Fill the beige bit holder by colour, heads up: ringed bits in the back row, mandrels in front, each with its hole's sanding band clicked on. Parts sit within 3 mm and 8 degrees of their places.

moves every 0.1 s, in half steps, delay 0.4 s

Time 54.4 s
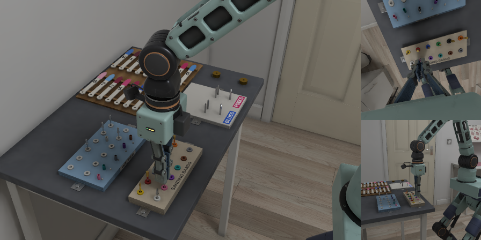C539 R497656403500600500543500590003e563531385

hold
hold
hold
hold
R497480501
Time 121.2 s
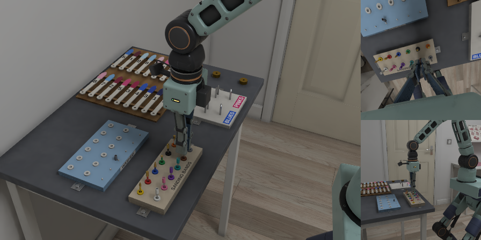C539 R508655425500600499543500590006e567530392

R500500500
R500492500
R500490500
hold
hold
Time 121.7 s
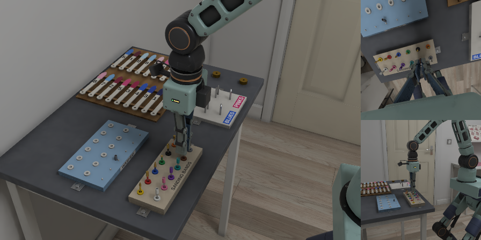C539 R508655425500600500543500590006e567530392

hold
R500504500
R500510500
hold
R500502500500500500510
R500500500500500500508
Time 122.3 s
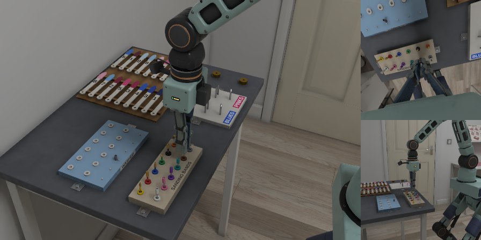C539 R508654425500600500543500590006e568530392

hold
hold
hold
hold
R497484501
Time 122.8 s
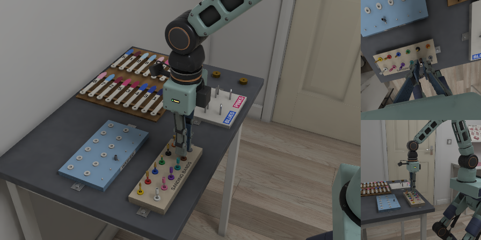C539 R508655425500600499543500590015e567530392

R488468501
R457468500
R424482499
R409494498
R406498499
R408502500
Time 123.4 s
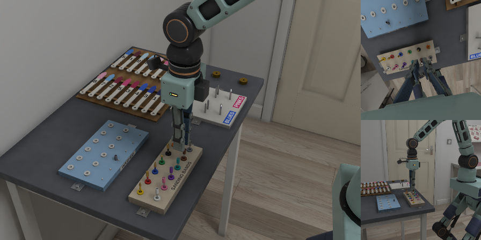C539 R506651426500600500543500590014e568530391

R408506500
R417518500
R430532500
R457536500
R484528501
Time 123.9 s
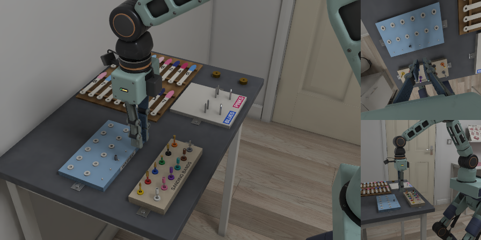C539 R481649425501600499543500590014e553538394

R498514499
hold
R500500500
hold
R499502502
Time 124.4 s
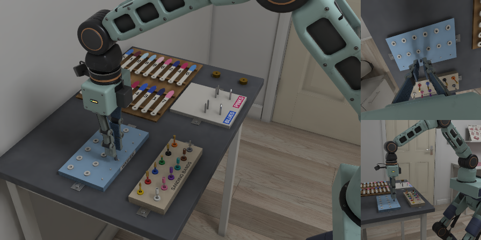C539 R468657426501600500543500590014e541548397

R500512500
R500522500
R500520500
R500512500
hold
hold
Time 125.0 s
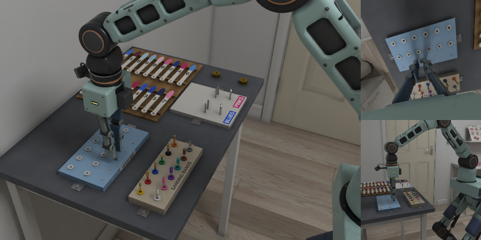C539 R468658426500600500543500590014e540548397

R502500501500500500486
hold
R500500500
hold
hold
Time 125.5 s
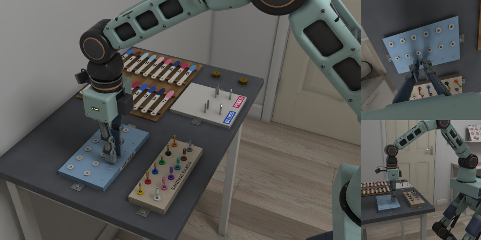C539 R468661425500600500543500590014e540549397

hold
R502480501
R508458502
R535448507
R564456511
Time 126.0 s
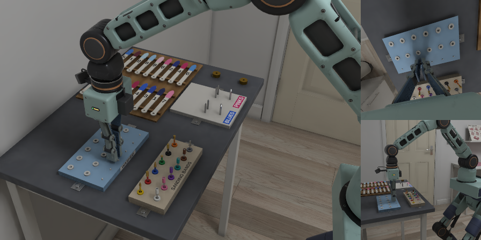C539 R468661425500600500543500590006e540549397

R585472515500500500500
R594490515
R597498517
R595500517
R593500517
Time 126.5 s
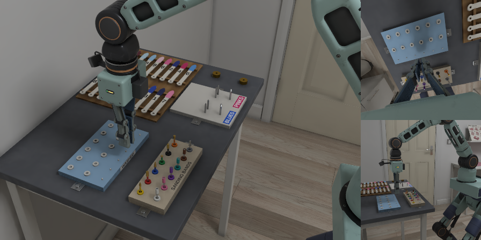C539 R478650427499600500543500590006e548542396

R587500516
R564500511
R541502508
R519502503
hold
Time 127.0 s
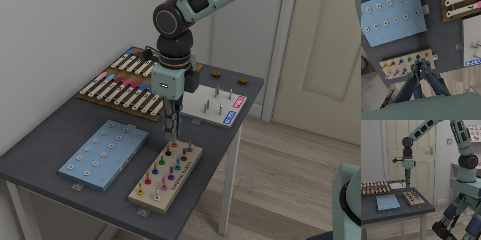C539 R504650431499600500543501590006e565531394

hold
hold
R500506500
R500510500
R500512500
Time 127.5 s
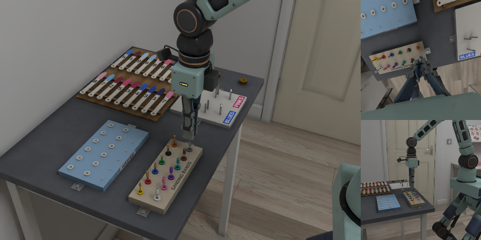C539 R512650433500600500543500590006e571529393

R500512500
hold
hold
hold
R500508500
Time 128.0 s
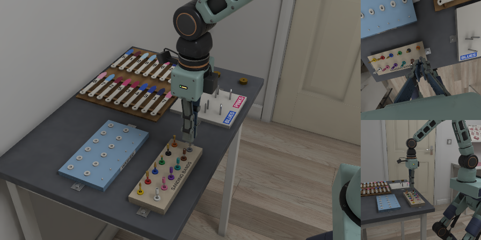C539 R512652433500600500543500590006e570529393

R499514502
R499512502
R500506500
hold
hold
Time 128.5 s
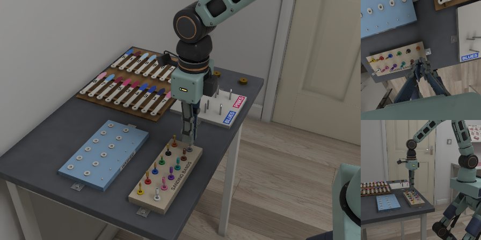C539 R512654433500600500543500590006e569530394

hold
R500506500
R500508500
R500510500
R500512500
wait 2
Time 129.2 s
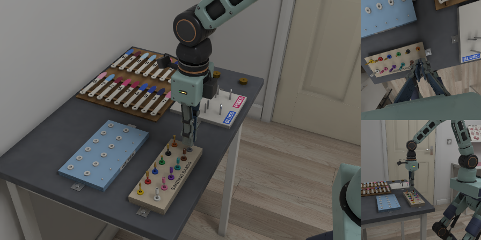C539 R512655433500600500543500590006e568530394

R501500498
R501492498
R500490500
hold
hold
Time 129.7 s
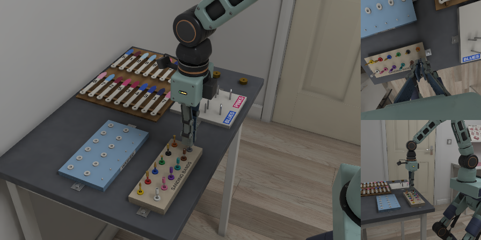C539 R512655433500600500543500590006e568530395

hold
R500504500
R500510500
hold
R500502500500500500510
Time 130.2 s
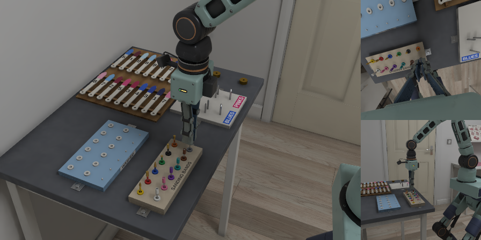C539 R512654433500600500543500590006e569530394

R500500500500500500508
hold
hold
hold
hold
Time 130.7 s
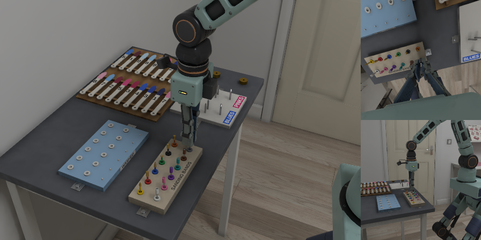C539 R512655433500600500543500590011e568530394

R500492500
R500482500500500500540
R500466500500500500540
R501452498500500500540
R496446491500500500540
R491444482500500500540
R488446476501500498540
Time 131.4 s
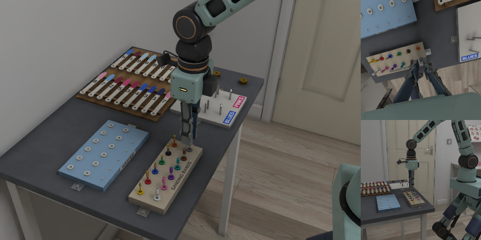C539 R512653433500600500543500590017e569530394

R489448474500500500540
R490456479500500500540
R492466485500500500540
R492476489500500500533
R497486492
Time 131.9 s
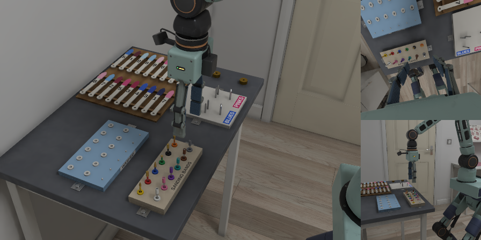C539 R510638429500600500543500590084e576527389

hold
hold
hold
hold
hold
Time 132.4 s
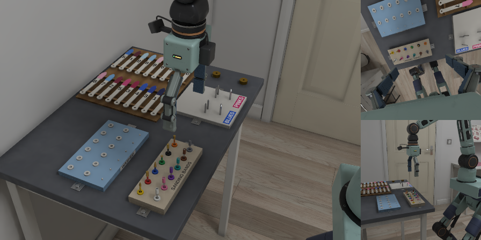C539 R508630425500600500543500590138e579526387

hold
hold
hold
hold
hold
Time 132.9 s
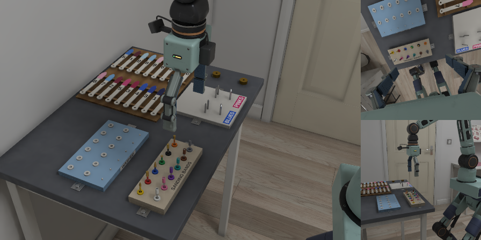C539 R508631425500600500543500590138e579526387

hold
hold
hold
hold
hold
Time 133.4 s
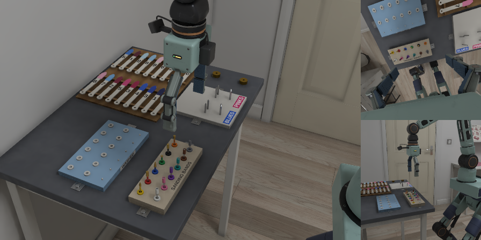C539 R508631425500600500543500590138e579526387

done
